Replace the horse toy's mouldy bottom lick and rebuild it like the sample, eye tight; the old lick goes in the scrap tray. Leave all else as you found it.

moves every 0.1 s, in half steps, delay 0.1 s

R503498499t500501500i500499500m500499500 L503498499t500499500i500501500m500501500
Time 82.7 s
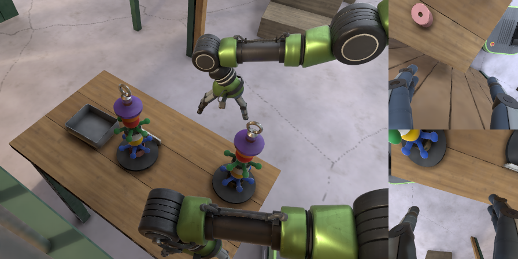C554 R532679397500600500402500520126t500425646i512574647m488574647e594593384 L509680289500600500598500480126t500575645i512426647m488426647e572593276

R498494496503484499500t500509500i500491500m500491500 L511508501497514501500t500491500i500509500m500509500
R487492490507462499500t500512500i500488500m500488500 L520526505492536502500t500488500i500512500m500512500
R473486483511434501500t500511499i500489499m500489499 L536542509485562506500t500489500i500511500m500511500
R464480478512414502500t500510499i500490499m500490499 L549550514481580510500t500489500i500511500m500511500
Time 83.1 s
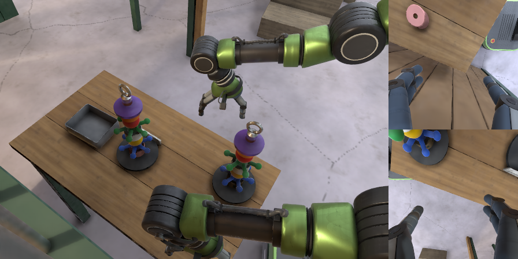C554 R529679396500600503400500504108t500437646i512562647m488562647e592591382 L511683289499600497594500466109t500564646i512438647m488438647e574595278

R459472470511402501500t500511500i500489500m500489500 L561544518479592513500t500489500i500511500m500511500
R459464463508398502500t500512500i500488500m500488500 L568532522479596518500t500489500i500511500m500511500
R461456455504396500500i500495500m500495500 L572514522479598520500t500498500i500501500m500501500
R464450445502396501500t500507500i500495500m500495500 L574496523482596524500t500489500i500508500m500508500
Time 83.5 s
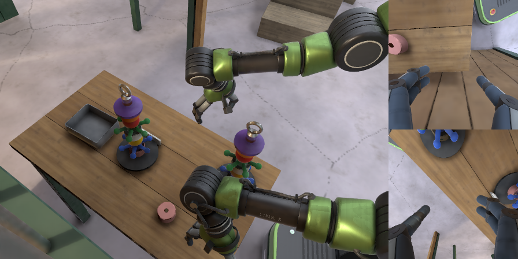C554 R522674391496600506413500451083t500450645i512549647m488549647e592592374 L521689292486598489564501423087t500552646i512449647m488449647e594608281

R470442435500394500500t500503500i500496500m500496500 L574476523485596526500t500499500i500501500m500501500
R474434423499394497500t500504500i500495500m500495500 L572460522489596528500t500490500i500508500m500508500
R483422412498396495500t500509500i500494500m500494500 L571442521494596531500t500500499i500501500m500501500
R489412402498398492500t500518498i500487499m500487499 L566426521497596533500t500502500
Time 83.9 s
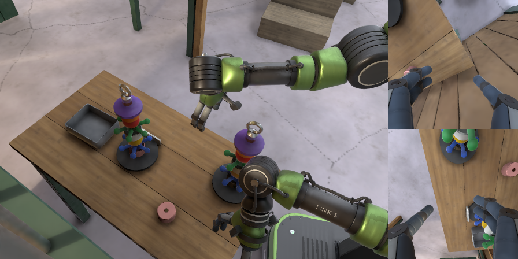C554 R517664379495600503455500411072t500456645i512545647m488545647e598598367 L532684296467594495516500401074t500545646i512454647m488454647e621618273

R496404397499404490500t500499500i500499500m500499500 L562408521503596536500t500504500i500498500m500498500
R504400395499408490500 L557396521506594538500t500502500
R513398395500416491500 L552386522512592539500
R523398398500420491500 L547378527520590541500
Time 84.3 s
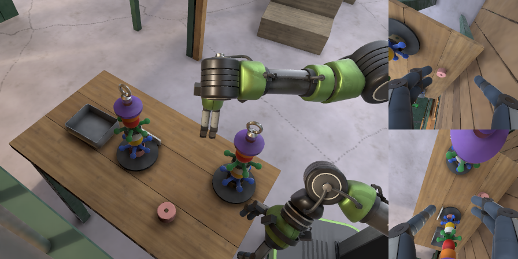C554 R517649363499600500506500400069t500456645i512543647m488543647e603601361 L541669300453586519464500407079t500549646i512452647m488452647e645620257

R531396400501426494500 L542374531529586542500
R538394404500430496500i500501500m500501500 L540372534535580543500
R547392409501434498500 L535382536539566540500
R554392413500438500500 L530402533538550535500
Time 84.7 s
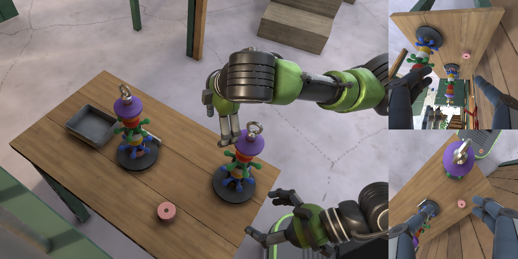C554 R522632347502600501544501410071t500455645i512544647m488544647e607603355 L547649306452569554426501433080t500549646i512452647m488452647e664615249

R560394419500442500500 L520432525529532526500
R567396423497444501500 L512462516
R565406433497452501500
R560420447496462502500
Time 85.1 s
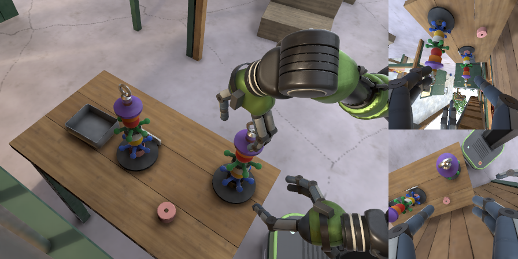C554 R532615334500600501570501429072t500455645i512544647m488544647e611604350 L550640309454557568417500444080t500549646i512452647m488452647e670613250

R545444466497474501500
hold
hold
R504496500
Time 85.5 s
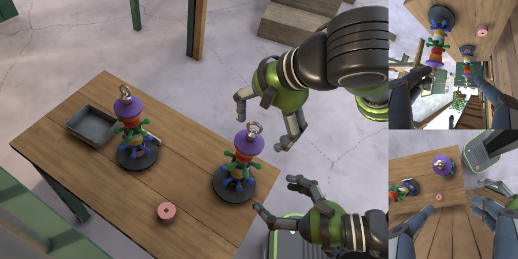C554 R537608329500600500578500437072t500455645i512544647m488544647e613605348 L550640309454556569417500444080t500549646i512452647m488452647e670613250

hold
hold
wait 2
R504498500 L505498503
R505496503
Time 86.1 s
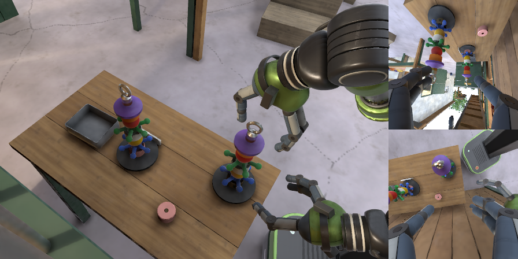C554 R537608329500600500578500437072t500455645i512544647m488544647e612605348 L550640310454556569417500444080t500549646i512452647m488452647e670613250

L505498503
R503498502
hold
hold
hold
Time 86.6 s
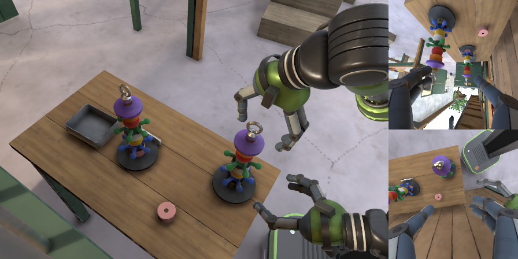C554 R537608329500600500578500437072t500455645i512544647m488544647e612605348 L550640310454556569417500444080t500549646i512452647m488452647e671613249

hold
B500497503
R503498502 B500491509
L503498502 B500485516
B500479522
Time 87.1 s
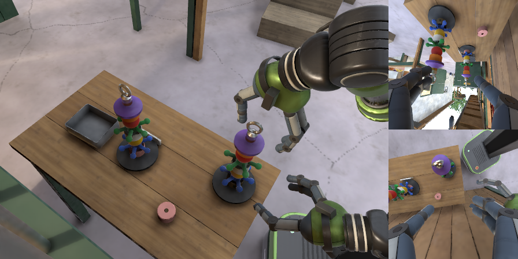C554 R537608328500600500579500439072t500455645i512544647m488544647e612605350 L550640309452556568419500442080t500549646i512452647m488452647e673613252

B500473528
B500467534
B500462540
B501457545
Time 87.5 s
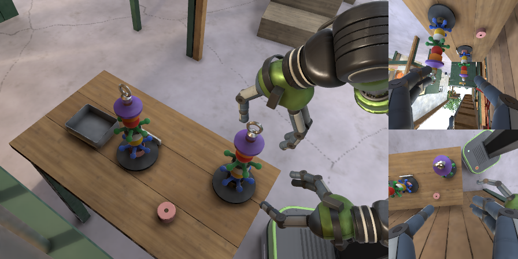C554 R539608330500600500584500446072t500455645i512544647m488544647e612605357 L554640312446556563424500435080t500549646i512452647m488452647e680613265

B501452551
B501447556
B502442560
B502438564
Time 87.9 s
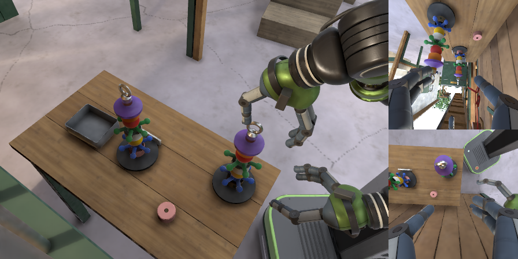C554 R541608330500600500592500460072t500455645i512544647m488544647e608605369 L559640315437556554435500424080t500549646i512452647m488452647e691613289

B503435568
B503432571
B503429574
B503427577
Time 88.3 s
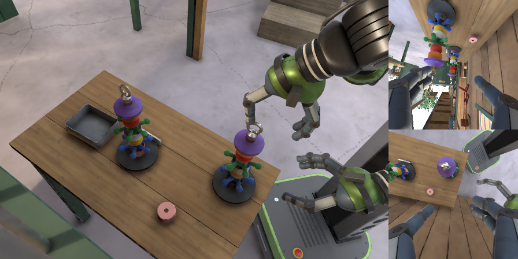C554 R543608332500600500598500479072t500455645i512544647m488544647e602605383 L564640320428556540452500412080t500549646i512452647m488452647e698613321

B504425579
B504424580
B504423581
B504423582
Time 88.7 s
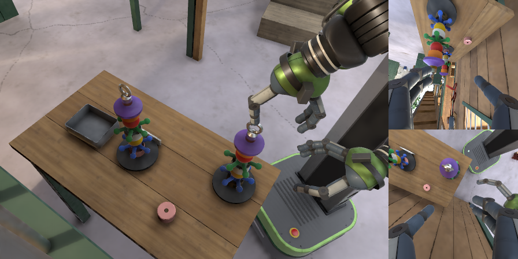C554 R546608334500600500600500502072t500455645i512544647m488544647e591605397 L568640328420556523473500404080t500549646i512452647m488452647e699613359

B504422582
B504423581
B504423580
B503425579
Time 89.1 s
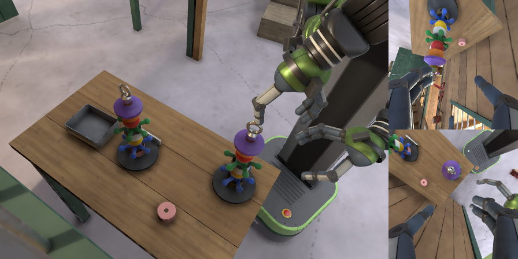C554 R548608337500600500597500525072t500455645i512544647m488544647e577605409 L571640336417556504496500400080t500549646i512452647m488452647e691613396

B503427577
B503430574
B503433571
B502436568
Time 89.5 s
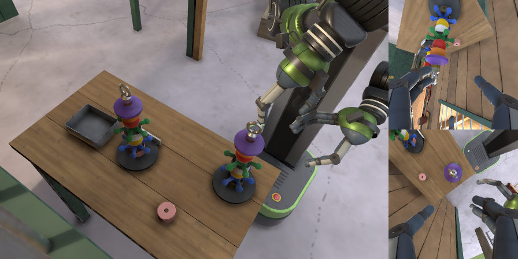C554 R548608340500600500589500545072t500455645i512544647m488544647e562605416 L572640344418556486517500401080t500549646i512452647m488452647e676613428

B502439564
B502443559
B502448554
B501453550
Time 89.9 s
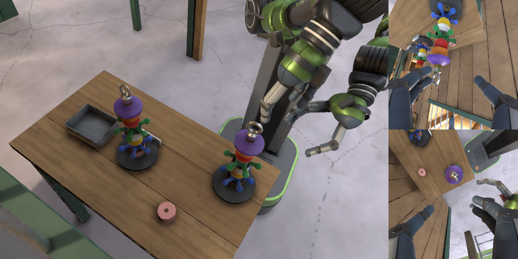C554 R548608343500600500580500559072t500455645i512544647m488544647e549605420 L571640350422556472534500406080t500549646i512452647m488452647e660613451

B501458545
B500463539
B500468533
B500474527
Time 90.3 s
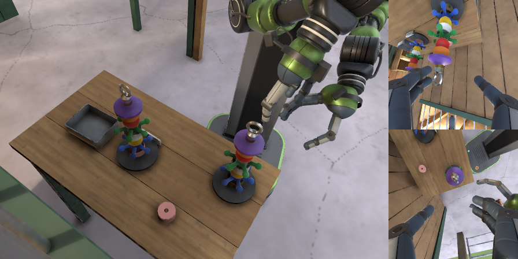C554 R548608344500600500574500568072t500455645i512544647m488544647e542605421 L570640354425556464543500410080t500549646i512452647m488452647e649613462

B500480521
B500486515
B500492508
hold
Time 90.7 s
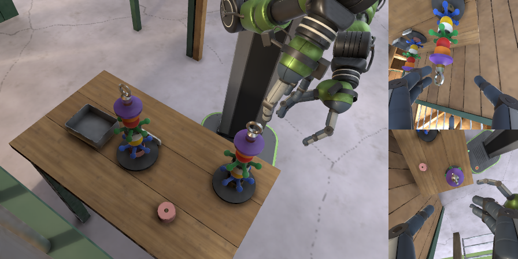C554 R548608345500600500570500572072t500455645i512544647m488544647e537605421 L569640356428556460548500412080t500549646i512452647m488452647e640613470

hold
hold
hold
hold
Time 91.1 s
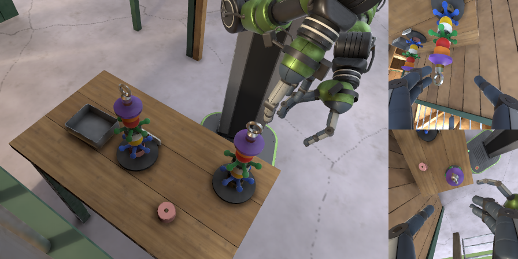C554 R549608344500600500570500572072t500455645i512544647m488544647e537605421 L570640355427556460548500412080t500549646i512452647m488452647e641613470

hold
hold
R498508503e500508500 L499508502e498510499
R501524503e500524500 L499524502e498526499
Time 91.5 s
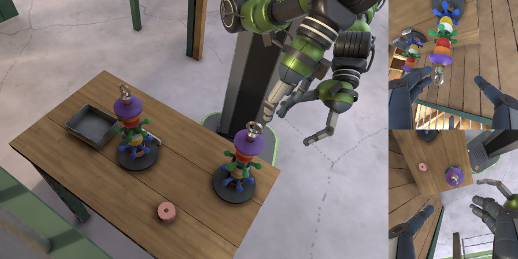C554 R549608345500600500570500572072t500455645i512544647m488544647e537605421 L569640356428556460548500412080t500549646i512452647m488452647e641613470

R501544503e500542500 L501544503e500542500
R499558502e499554502 L499558502e500552500
R499564502e498558503 L498564503e500556500
R498560503e499558502 L498560503e500556500
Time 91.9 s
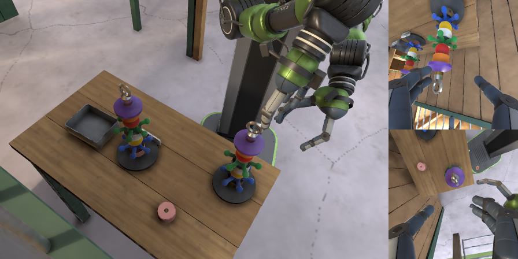C554 R549616344500600500570500572072t500455645i512544647m488544647e537612422 L569649355428556460548500412080t500549646i512452647m488452647e640620470

R498550503e502554497 L498548503e500556500
Re501540494 L499530502e498544499
L499512502
hold
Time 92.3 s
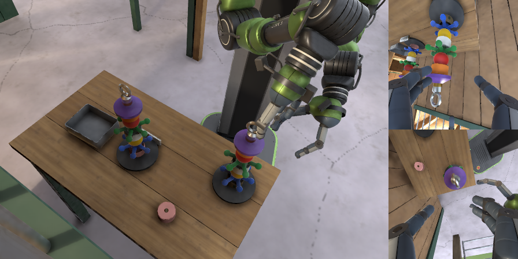C554 R549623345500600500570500572072t500455645i512544647m488544647e537620421 L569655355427556460548500412080t500549646i512452647m488452647e640628470

hold
hold
R501518507498512499500t500501500i500499500m500499500 L475516507500510500500
R500538512498524499500t500507500i500495500m500495500 L449534508500520500500t500493500i500505500m500505500
R491564525497538498500t500503500i500497500m500497500 L421550506500530500500t500497500i500502500m500502500
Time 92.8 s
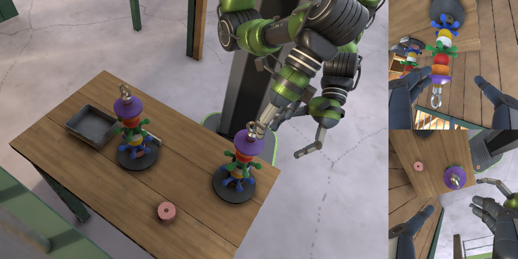C554 R549625345500600499573500568069t500457645i512542647m488542647e537620422 L567657356426556463545500411077t500548646i512453647m488453647e640629469

R479580537498544499500t500506500i500495500m500495500 L406556500499534502500t500494500i500505500m500505500
R468584544500546500500t500515498i500488499m500488499 L405556493500528500500t500485498i500512499m500512499
R464578544502544501500t500504500i500497500m500497500 L415552489500518500500t500497500i500502500m500502500
R471568534502532501500t500496500i500502500m500502500 L429544487498510499500t500505500i500497500m500497500
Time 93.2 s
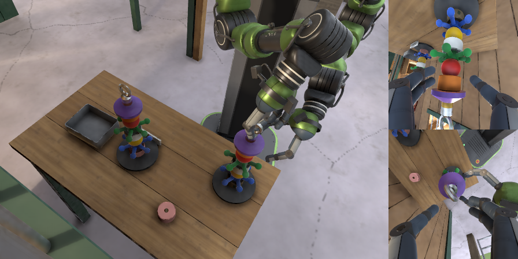C554 R545638351500600499588500548049t500468645i512534646m488534646e534625430 L552666355421556475530500405058t500536645i512461647m488461647e637632459

R483558522502520501500 L444536489
R494538510 L464524494i500497500m500497500
R497520505
hold
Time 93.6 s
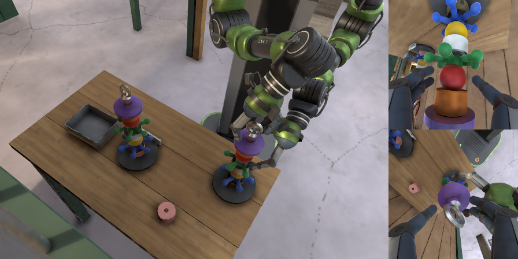C554 R543645353500600500591500540061t500460645i512538646m488538646e532627433 L545671354421556476528500404071t500545645i512456647m488456647e635633453

hold
L499498502
hold
hold
hold
L500500500
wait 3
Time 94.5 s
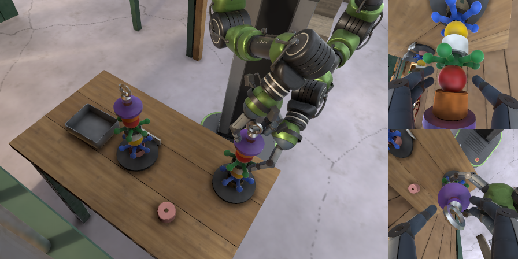C554 R543645353500600500591500540061t500460645i512538646m488538646e532627433 L545671353421556476528500404072t500545645i512456647m488456647e635633453

Rt500504500i500496500m500496500 Lt500496500i500504500m500504500
Rt500512500i500488500m500488500 L499498502t500488500i500512500m500512500
Rt500512500i500488500m500488500 Lt500488500
Rt500512500i500488500m500488500 Lt500488500i500512500m500512500
Rt500512500i500488500m500488500 Lt500494499i500505499m500505499
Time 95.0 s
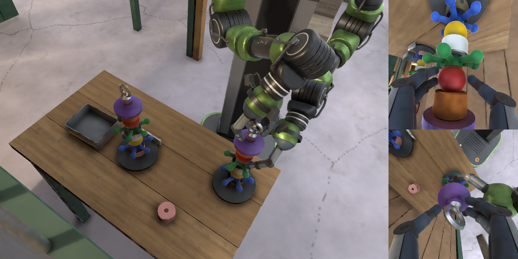C554 R543645353500600500591500540037t500473645i512527646m488527646e532627433 L545671353421556476528500404048t500533646i512467647m488467647e635633453

Rt500512500i500488500m500488500 Lt500487497i500510498m500510498
Rt500502500i500498500m500498500 Lt500480494i500516496m500516496
Rt500508497i500493498m500493498 Lt500479493i500517495m500517495
Rt500516493i500487495m500487495 Lt500478493i500519495m500519495
Rt500521490i500483493m500483493 Lt500480494i500518496m500518496
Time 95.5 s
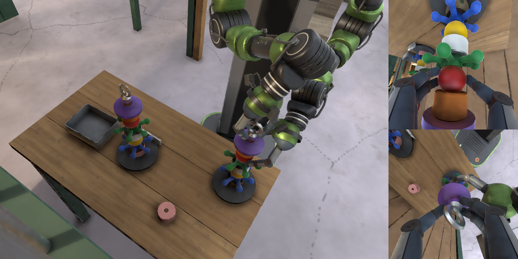C554 R543646353500600500591500540019t500482644i512518646m488518646e532627433 L544671353421556477528500404043t500530645i512469646m488469646e635634453

hold
Rt500520491i500482494m500483494 L501502503t500481494i500517496m500517496
R501496503500494500500 L501504503
R502496501500464500500 L501506503t500481495
R502498501500428500500i500483493
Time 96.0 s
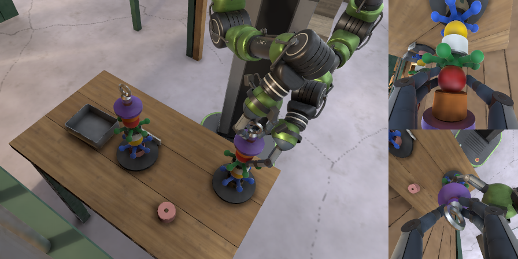C554 R543646353500600500591500542018t500483644i512518646m488518646e532627434 L544671353420556477528500404043t500530645i512469646m488469646e635633453

R502498501500398500500
R502498501500384500500
R502498501498386499500
R502498501498394499500
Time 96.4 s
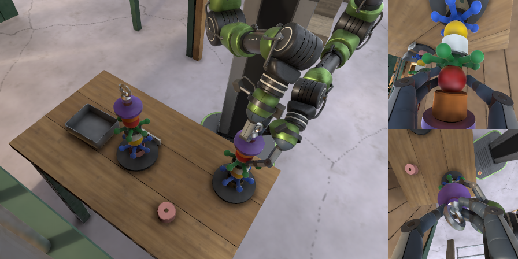C554 R543646353500600501550499586018t500483644i512518646m488517646e528630440 L544671353420556476528500404043t500530645i512469646m488469646e635633453

R501498503498408499500
R501498503497426501500
R501498503498450499500
hold
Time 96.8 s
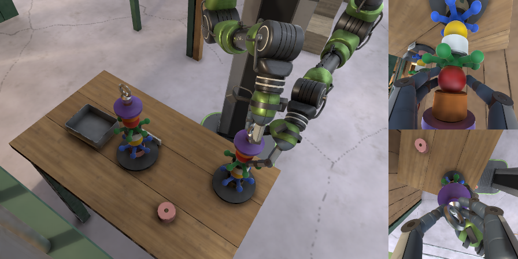C554 R543646353500600500508500600018t500483644i512518646m488517646e525631443 L544671353420556476528500404043t500530645i512469646m488469646e635633453

hold
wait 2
R499496502t500515494i500487495m500487495
Rt500505499i500495499m500496499
Rt500499500i500501500m500501500
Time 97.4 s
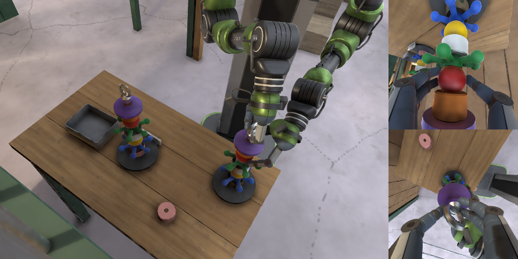C554 R543645353500600500503500600019t500482644i512518646m488518646e525631444 L544671353420556476528500404043t500530645i512469646m488469646e635633453

R504494505499502502500t500498500i500502500m500502500
R529486518499512502500t500497500i500503500m500503500
R555474533500524500500t500497500i500504500m500504500 Lt500482495i500516496m500516496
R566466549500532500500t500487500i500512500m500512500
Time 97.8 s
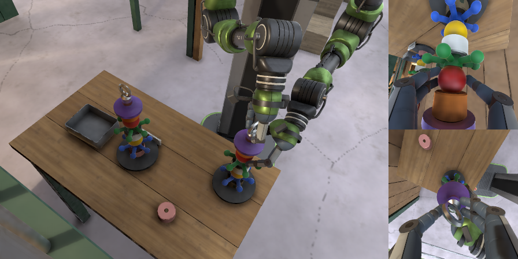C554 R545644354500600500506500600026t500478645i512521646m488520646e525631444 L544671353420556476528500404043t500530645i512469646m488469646e635633453

R560464557500534500500t500477500i500519500m500520500
R534472558500526500500t500473500i500525500m500525500
R507484557t500474500i500527500m500527500
R488494558
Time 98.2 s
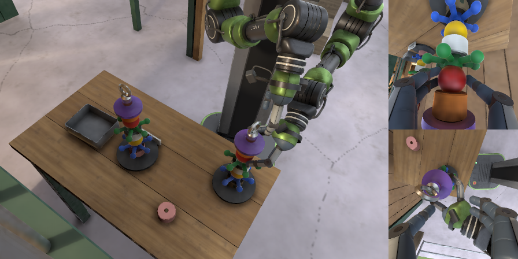C554 R554639363500600500524500597081t500449645i512547647m488547647e529632446 L544671353420556476528500404043t500530645i512469646m488469646e635634453

R480498560
R468498553 L501504503
R455498539m500502500
R446500515i500501500
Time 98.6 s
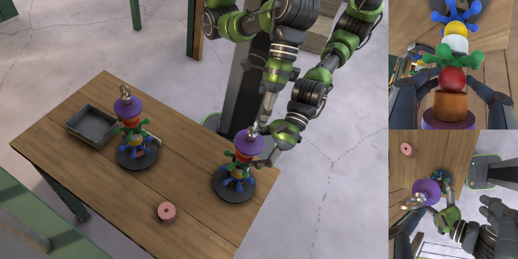C554 R550639372500600500524500597100t500440645i512557647m488557647e526633453 L544671353420556476528500404043t500530645i512469646m488469646e635634453

R443500491
R455500465
R474500449t500499500
R502498444
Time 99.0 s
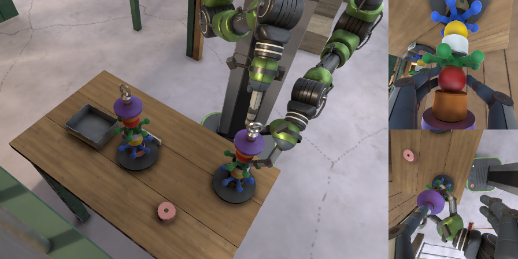C554 R542639369500600500524500597097t500444646i512558647m488558647e524633452 L544671353420556476528499404043t500530645i512469646m488469646e635634453

R529500449t500496500
R549498470
R559498494t500496500
R552498525
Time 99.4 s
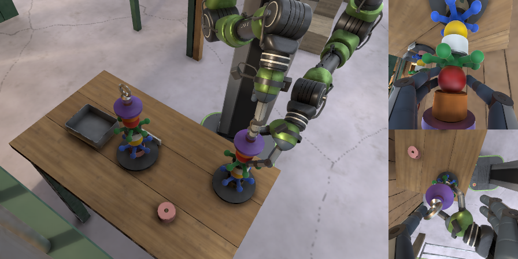C554 R548639362500600500525500597101t500439646i512558647m488558647e527632446 L544671353420556476528500404043t500530645i512469646m488469646e635633453

R536498546
R509500558t500502500
R485500558t500503500
R462500543t500505500
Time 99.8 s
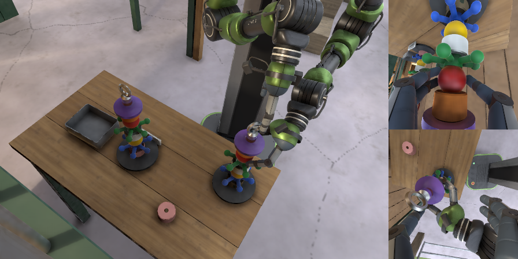C554 R552639370500600500524500597104t500437645i512558647m488558647e527633451 L544671353420556476528500404043t500530645i512469646m488469646e635633453

R448500523
R443500495t500505500
R448500470
R468498450
